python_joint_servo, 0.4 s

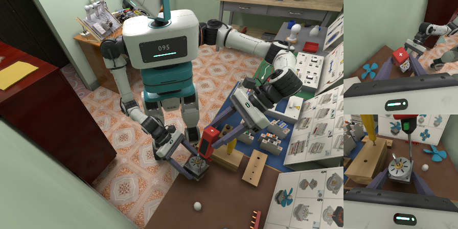R joints 18 -1 -24 101 -154 68 -22, 551 45 48, 53 59 -60, 75 -66 2, 84. L joints 83 45 -68 83 -61 72 -50, 551 105 260, 9 -75 -65, -100 -10 -2, 58. Torso joints 369. Base. Camera 863 -25 759, -66 1 -75, 13 99 -10
right.servo_j([0.321, -0.012, -0.417, 1.759, -2.689, 1.182, -0.377])
right.gripper.move(0.084)
left.servo_j([1.444, 0.793, -1.185, 1.443, -1.069, 1.263, -0.878])
left.gripper.move(0.058)
torso.move(0.369)
base.move(0.000, 0.000, 0.000)

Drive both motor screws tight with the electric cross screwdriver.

right.servo_j([0.333, 0.000, -0.406, 1.733, -2.648, 1.193, -0.399])
right.gripper.move(0.043)
left.servo_j([1.473, 0.701, -1.166, 1.220, -0.905, 1.578, -1.204])
left.gripper.move(0.050)
